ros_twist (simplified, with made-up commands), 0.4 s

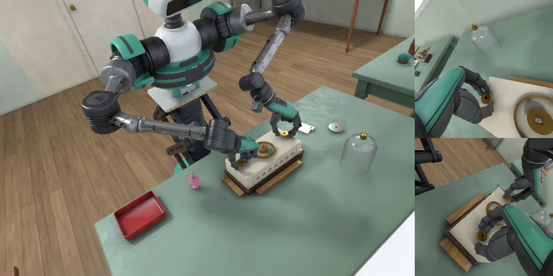R 519 -104 92, -1 -2 -100, -28 96 -1, 28, tips 14 25 124, 24 68 125, 6 67 125, -10 41 60, -22 40 55. L 520 94 93, 0 0 -100, -69 -72 0, 26, tips 15 -25 124, 23 -67 126, 6 -67 125, -10 -41 58, -22 -40 53. Base. Camera 966 -426 674, -68 35 -64, 56 81 -16

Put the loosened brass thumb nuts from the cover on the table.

right_twist: {linear: {x: 0.002, y: 0.000, z: 0.001}, angular: {x: -0.02, y: -0.01, z: -1.78}}
right_gripper: {position: 0.027}
right_thumb: {thumb_x: 0.000, thumb_y: 0.000, thumb_z: 0.000}
right_index: {index_x: 0.000, index_y: -0.002, index_z: 0.002}
right_middle: {middle_x: 0.000, middle_y: 0.000, middle_z: 0.000}
right_ring: {ring_x: 0.000, ring_y: 0.003, ring_z: 0.002}
right_little: {little_x: 0.001, little_y: -0.001, little_z: 0.007}
left_twist: {linear: {x: 0.001, y: -0.003, z: 0.002}, angular: {x: -0.01, y: 0.00, z: -1.75}}
left_gripper: {position: 0.026}
left_thumb: {thumb_x: 0.000, thumb_y: 0.000, thumb_z: 0.000}
left_index: {index_x: 0.000, index_y: 0.000, index_z: 0.000}
left_middle: {middle_x: 0.000, middle_y: 0.000, middle_z: 0.000}
left_ring: {ring_x: 0.000, ring_y: 0.004, ring_z: 0.015}
left_little: {little_x: -0.002, little_y: -0.001, little_z: 0.002}
cmd_vel: {linear: {x: 0.000, y: 0.000}, angular: {z: 0.000}}
